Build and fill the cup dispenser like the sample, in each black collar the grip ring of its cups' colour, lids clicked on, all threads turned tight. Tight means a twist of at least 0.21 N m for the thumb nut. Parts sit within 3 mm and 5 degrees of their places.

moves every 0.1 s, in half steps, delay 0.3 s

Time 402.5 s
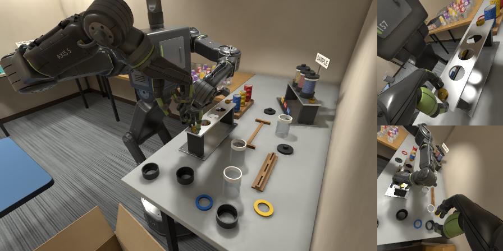C531 R488550356500600501589500546018t515530624i524563625m506563625r490540566l479539560e403526369 L499604420500600500537500407040t515481624i524426626m506426625r490460566l478461560e539547460

L500498503498458501500
L500498503498444501500
L500498503500430500500
L501498504500424500500e553506545
L500498503500428500500
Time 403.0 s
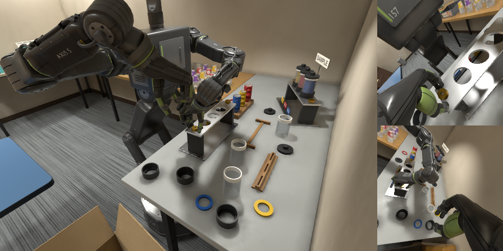C531 R488550356500600501589500546018t515530624i524563625m506563625r490540566l479539560e403526369 L499604420500600500564500423040t515481624i524426626m506426625r490460566l478461560e544550464

L500498503500454500500
hold
hold
hold
Lt500495500i500506500m500505500
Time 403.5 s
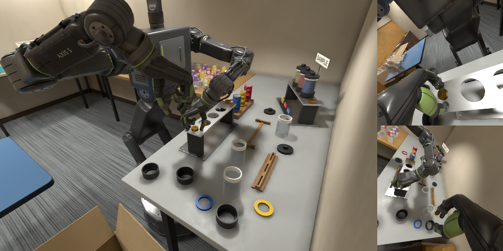C531 R488550357500600500589500546018t515530624i524563625m506563625r490540566l479539560e403526369 L499604421500600501595500469040t515481624i524426626m506426625r490460566l478461560e556552475

hold
Lt500495500i500506500m500505500
Lt500495500i500506500m500505500
Lt500496500i500506500m500505500
Lt500496500i500506500m500505500
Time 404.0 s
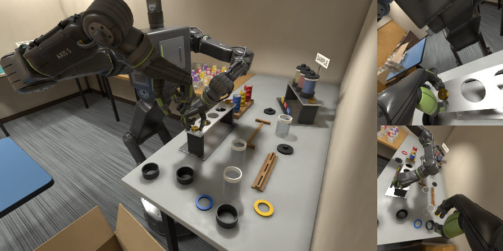C531 R488550356500600501589500546018t515530624i524563625m506563625r490540566l479539560e403526369 L499604420500600500595500468031t515477624i524431626m506430625r490460566l478461560e556552475

Lt500501500i500501500m500505500
Lm500506500
Lt501490498i499507498m500504498
Lt502474492i498515495m500509495r500500498l501499498
Lt504462485i497521493m499515492r500500497
Lt503468488i497518494m499513494l501499497
Lt503470489i496517494r500500497
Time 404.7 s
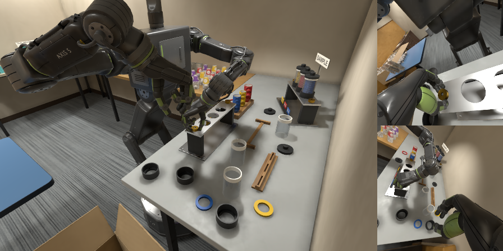C531 R488550356500600501589500546018t515530624i524563625m506563625r490540566l479539560e403526369 L499604420500600500595500468023t515474625i524436626m506437626r490460566l478461560e556552475

Lr500500497l500500498
Ll500500498
Lr500500497l500500498
L500496503498502501500
L500496503498518501500r500499497l500499498
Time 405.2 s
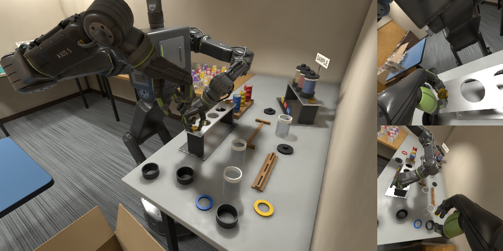C531 R488550356500600501589500546018t515530624i524563625m506563625r490540566l479539560e403526369 L499604421500600501595500468020t515472624i524436626m505437625r490460561l479460555e556552475

L498498501500538500500
L497498503499548498500t503469487i498519493r500499498l500499498
L498498504499548498500t501465485i497522492m501514493r500499498l500499498
L499496506500548500500t499461482i497524491m501515492
L502496506502548499500t496460481i496525490m500515492r500499499e462488469
L504496507502548499500r499498499
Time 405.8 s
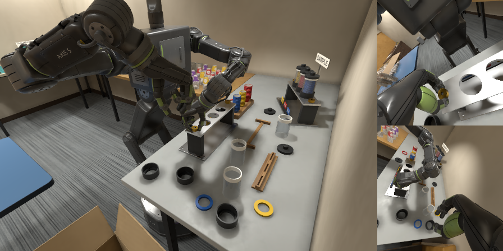C531 R488550356500600501589500546018t515530624i524563625m506563625r490540566l479539560e403526369 L499604420500600500583500444020t520472624i524435626m505439625r490459557l478459552e550552469

L505496509500550500500
L504496507499550498500e463486474
L505496509500546497500t495461481i499528489m501511494e467480476
L505494509502532499500e476486484
Lt491462481e488498495
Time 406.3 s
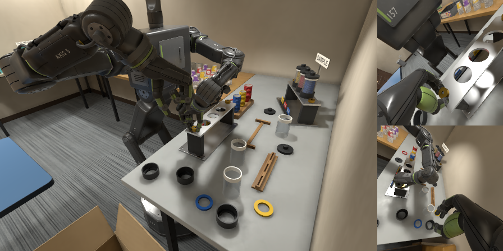C531 R488550356500600501589500546018t515530624i524563625m506563625r490540566l479539560e403525369 L498605420499600500555500416018t521471624i521433626m504442624r490457556l478458551e543550463

Lt490462481i490525490m502510494
hold
Lt496472488i490519493m502510494
Lt499489497i500506498m500508497
L498496504t504500500i505499500m499504499
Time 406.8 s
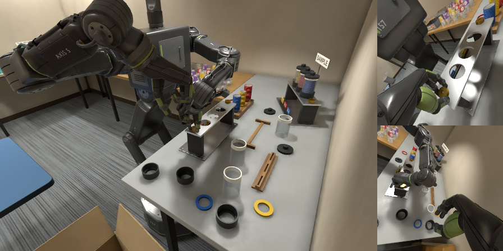C531 R488550356500600501589500546018t515530624i524563625m506563625r490540566l479539560e403525369 L499605420500600501535501406017t521470624i529436626m504439625r490457556l478458551e539548461

Lt503502500i505496500m499501499
Lt502503499i504494499m499499499
Lt497510499i499487499m501488499r500502504l501502503
Lt493511500i495491500m501486500r500501504l500501503
Lt493506500i495495500m503488500r500502507l501502505
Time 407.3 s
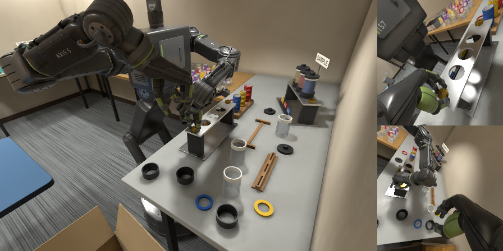C531 R488550356500600501589500546018t515530624i524563625m506563625r490540566l479539560e403525369 L499604420500600501535501406022t523473624i532435626m503438625r490457556l478458551e539548460

Lt496500501i495500501m503497501r500500504l500501502
Lt498498500i496501500r500500504l500500502
Lr500500502l500500502
Lt499499500r500500502
Lr500500502
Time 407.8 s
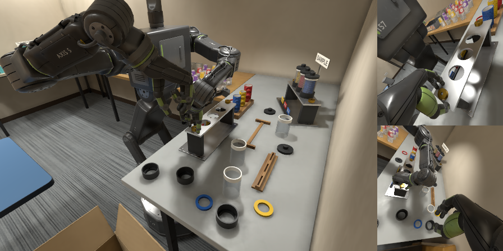C531 R488550356500600501589500546018t515530624i524563625m506563625r490540566l479539560e403525369 L499604420500600501535501406042t516482624i527425626m506425625r490459562l478460556e539548460

Ll501500502
Lr500501501
Lr500501501
Ll500501501
L500498503499498498500
L500498503499488498500
L500498503500478500500
L499498506498474501500
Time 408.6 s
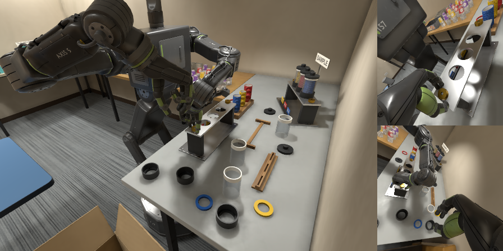C531 R488550356500600501589500546018t515530624i524563625m506563625r490540566l479539560e403525369 L499604420500600500535500406039t515480624i524426625m506426625r490460566l478461560e539548460

L501498504498474501500
L500498503500474500500
L500498503500470500500
L500498503500452500500e532504523
L500498503500432500500
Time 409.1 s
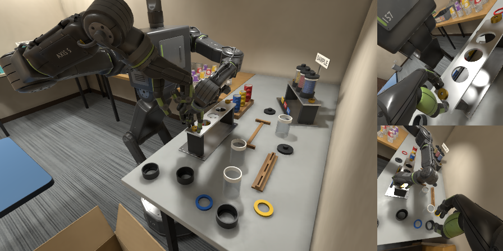C531 R488550356500600501589500546018t515530624i524563625m506563625r490540566l479539560e403525369 L499604420500600500555500417039t515480624i524426625m506426625r490460566l478461560e543550463

L503498503500422500500
L501498504498426501500e551506546
L500498503498452501500
hold
L497496503500498500500
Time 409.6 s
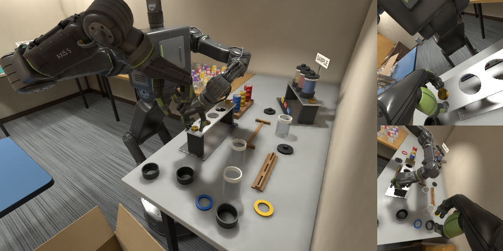C531 R488550356500600501589500546018t515530624i524563625m506563625r490540566l479539560e403525369 L499604420500600500593500462039t515480624i524426625m506426625r490460566l478461560e555552474

L498498501
Lt500495500i499505500m500505500
L501498504
Li500505500m500505500
Lt500496500i500505500m500505500
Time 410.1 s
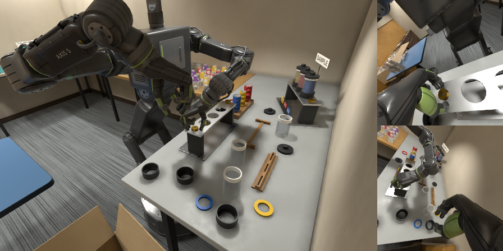C531 R488550356500600501589500546018t515530624i524563625m506563625r490540566l479539560e403526369 L499604420500600500595500469039t515480624i524426625m506426625r490460566l478461560e557552475

Lt500496500i500505500m500505500
Lt500496500i500505500m500505500
Lt500501500i500501500m500505500
Lt500499500i500501500m500501500
Lt501484496i499508498m499507497r500500499l501499499
